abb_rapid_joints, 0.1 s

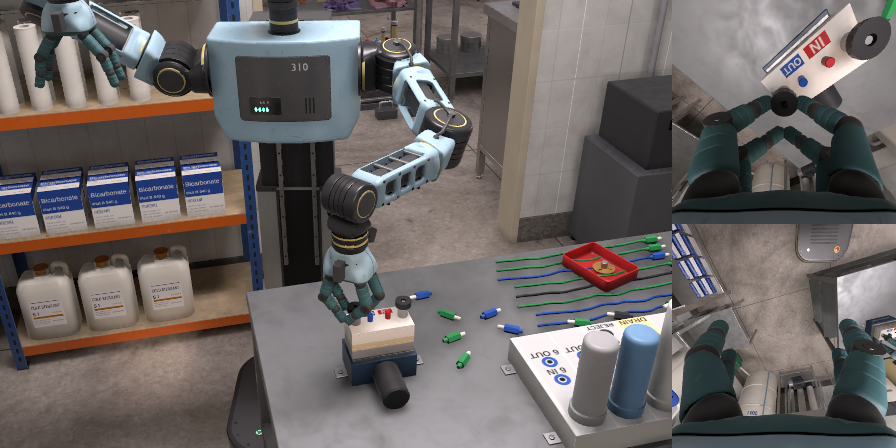R joints 167 58 -130 96 -51 116 123, 363 -331 490, 0 0 -100, 0 100 0, 112, tips 19 -66 131, 19 66 131, -19 66 131, -19 -66 131. L joints 77 22 -75 63 -105 93 104, 587 145 147, 0 0 -100, 42 91 0, 21, tips 19 19 130, 19 -18 131, -19 -6 127, -19 6 127. Torso joints 770. Base. Camera 1599 171 908, -86 -4 -50, -3 100 -2
T_ROB_R: MoveAbsJ [167.4,58.1,-130.2,96.2,-51.2,115.6,123.1], vmax, fine, tool0;
T_ROB_R: g_MoveTo 111.7;
T_ROB_R: Set_thumb [18.6,-65.9,131.1];
T_ROB_R: Set_index [18.6,65.7,131.2];
T_ROB_R: Set_middle [-18.6,65.7,131.2];
T_ROB_R: Set_ring [-18.6,-65.7,131.2];
T_ROB_L: MoveAbsJ [77.2,22.2,-74.8,62.9,-105.2,93.3,103.7], vmax, fine, tool0;
T_ROB_L: g_MoveTo 20.7;
T_ROB_L: Set_thumb [18.9,18.6,130.3];
T_ROB_L: Set_index [18.6,-18.3,130.6];
T_ROB_L: Set_middle [-18.6,-5.8,126.6];
T_ROB_L: Set_ring [-18.6,6.0,126.8];
Set_torso [770.3];
Set_base [0.0,0.0,0.0];

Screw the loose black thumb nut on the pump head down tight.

T_ROB_R: MoveAbsJ [167.4,58.1,-130.2,96.2,-51.2,115.6,123.2], vmax, fine, tool0;
T_ROB_L: MoveAbsJ [78.1,22.7,-76.9,65.5,-103.5,92.9,69.7], vmax, fine, tool0;
T_ROB_L: g_MoveTo 6.0;
T_ROB_L: Set_thumb [18.8,5.2,125.8];
T_ROB_L: Set_index [18.6,3.7,121.3];
T_ROB_L: Set_middle [-18.6,2.5,122.6];
T_ROB_L: Set_ring [-18.6,-2.2,122.5];
